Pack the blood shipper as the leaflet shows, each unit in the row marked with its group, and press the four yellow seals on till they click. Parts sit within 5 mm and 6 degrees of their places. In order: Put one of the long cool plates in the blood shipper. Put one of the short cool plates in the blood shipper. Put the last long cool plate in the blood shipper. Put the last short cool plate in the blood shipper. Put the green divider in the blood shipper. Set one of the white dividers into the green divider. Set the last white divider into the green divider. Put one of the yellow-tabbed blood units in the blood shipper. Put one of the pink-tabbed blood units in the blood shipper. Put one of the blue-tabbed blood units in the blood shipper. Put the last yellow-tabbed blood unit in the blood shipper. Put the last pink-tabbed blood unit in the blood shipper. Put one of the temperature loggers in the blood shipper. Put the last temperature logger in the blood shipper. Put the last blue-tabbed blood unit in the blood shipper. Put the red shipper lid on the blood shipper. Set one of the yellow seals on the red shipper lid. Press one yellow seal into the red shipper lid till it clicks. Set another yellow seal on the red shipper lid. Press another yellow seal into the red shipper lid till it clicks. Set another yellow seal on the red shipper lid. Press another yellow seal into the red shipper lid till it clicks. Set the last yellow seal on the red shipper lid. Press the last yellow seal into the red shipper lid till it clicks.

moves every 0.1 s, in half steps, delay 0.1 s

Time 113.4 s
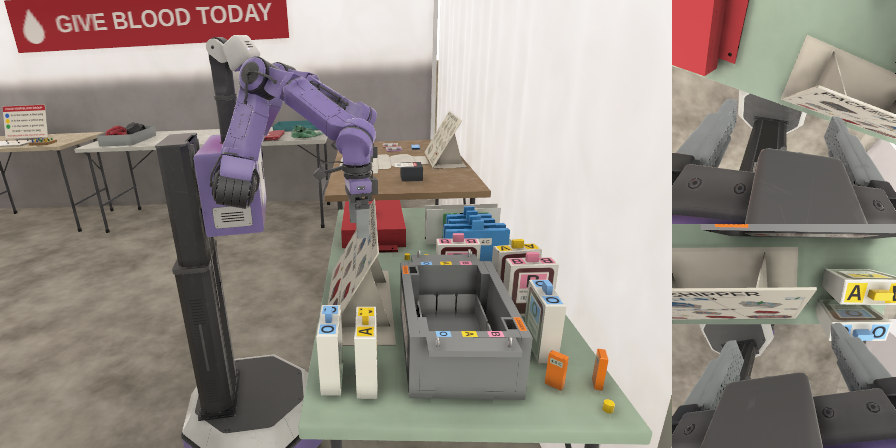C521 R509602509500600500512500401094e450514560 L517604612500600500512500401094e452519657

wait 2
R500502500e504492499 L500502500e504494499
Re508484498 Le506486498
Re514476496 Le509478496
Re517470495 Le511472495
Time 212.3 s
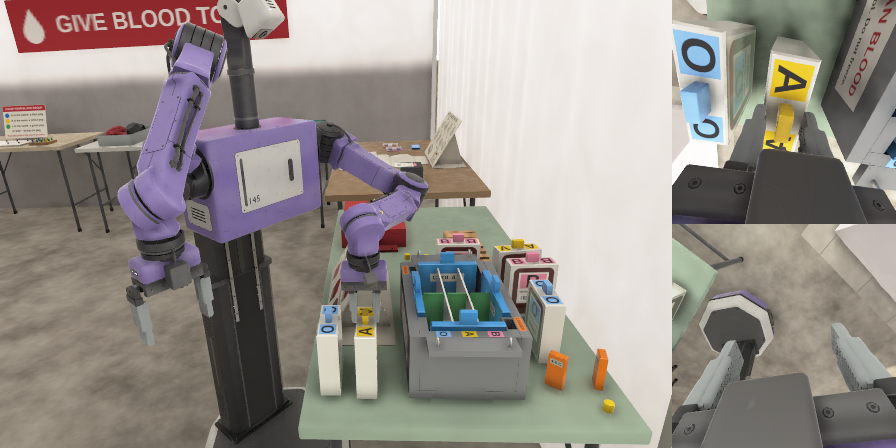C521 R431602411500600500431500428094e436498478 L509638466501600500600499492036e543590543

L500502500
hold
L500502500500500500500
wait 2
L500490500
L500474500
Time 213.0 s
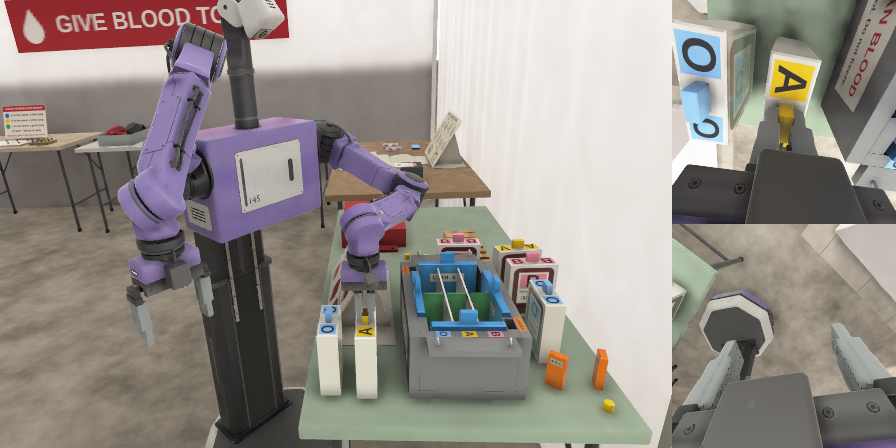C521 R431602411500600500431500428094e436498478 L509638466500600500600500493014e543590543

L500444500e508470493
L500416500e513452489
L498390501e517434486
L497370499e519420488
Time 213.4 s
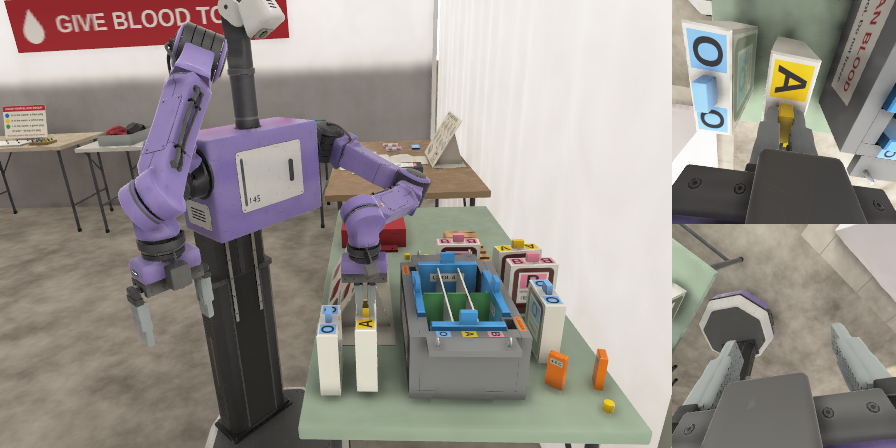C521 R431602410500600500431500428094e436497478 L510631466500600501600500493014e544586542

L499362498e514414485
L502366499
L516384503
L535400506
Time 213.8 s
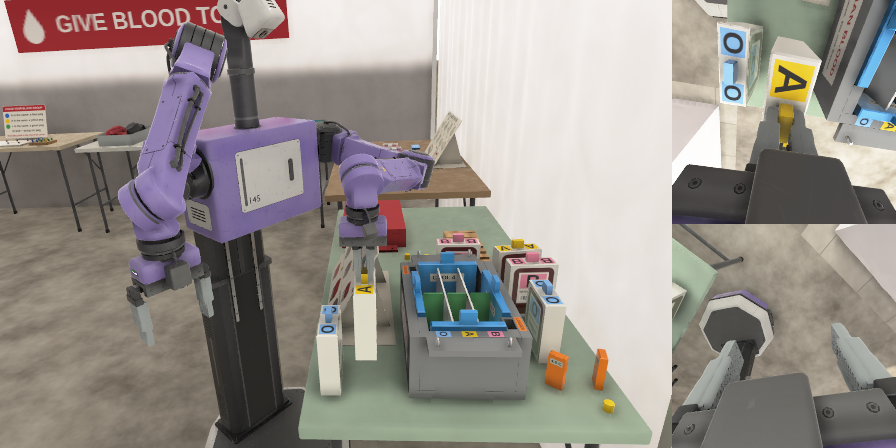C521 R431602410500600500431500428094e436497478 L510608466500600501600500493014e547568539

L564412511
L589416516e523460535
Re501500497 L609424520e526468542
L618432522
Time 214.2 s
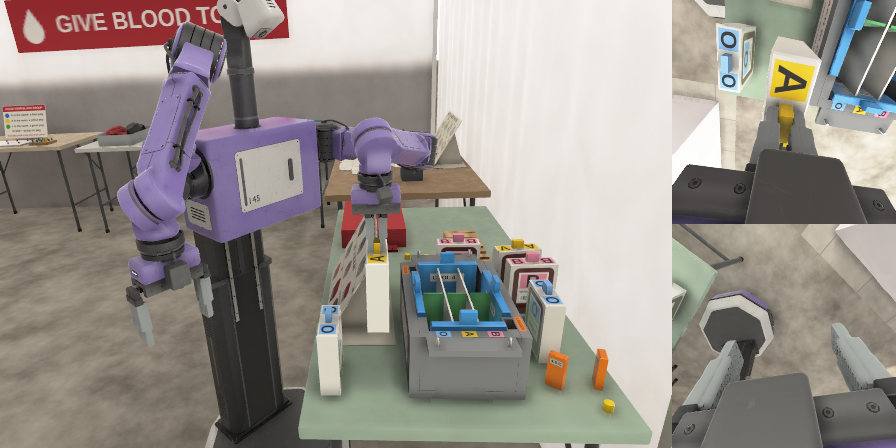C521 R431602410500600500431500428094e436497478 L519595468500600501600500493014e550561543

L625440524
L625444524
L625450524e514468538
L623458524e510472532
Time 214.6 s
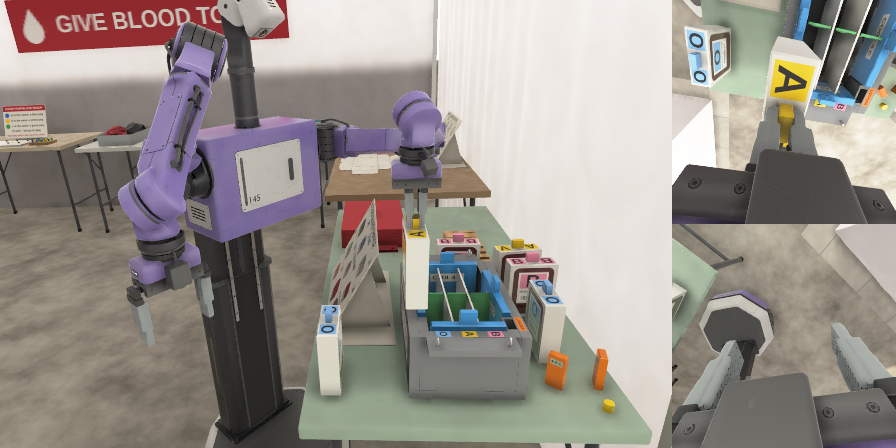C521 R431602410500600500431500428094e436497478 L540584472500600500600500493014e554556550

L612476522e508476527
L594494519500500500500e506486519
L562518512
L534538508
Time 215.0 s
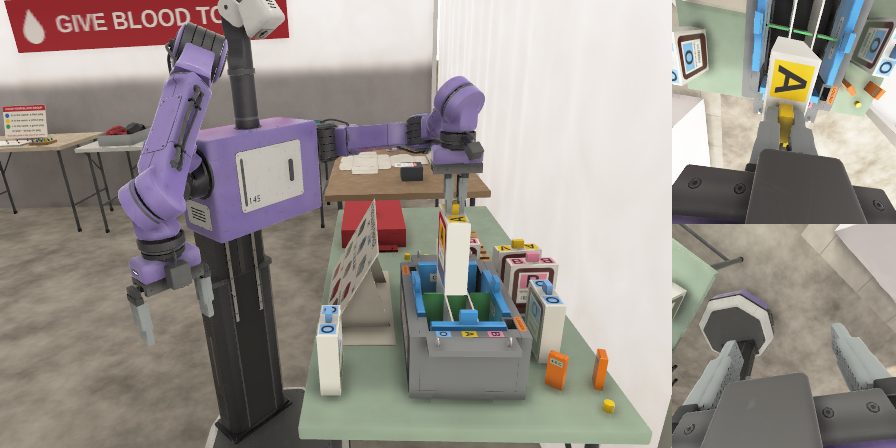C521 R431602410500600500431500428094e436497478 L559580475500600500600500493014e555553555

L514534504
hold
hold
hold
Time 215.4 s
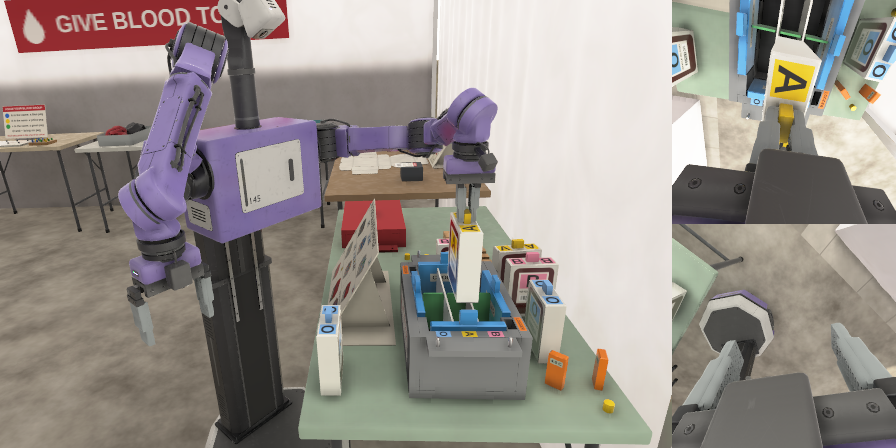C521 R431602410500600500431500428094e436498478 L564586476500600500600500493014e556556556

hold
hold
L498514501
L497534499
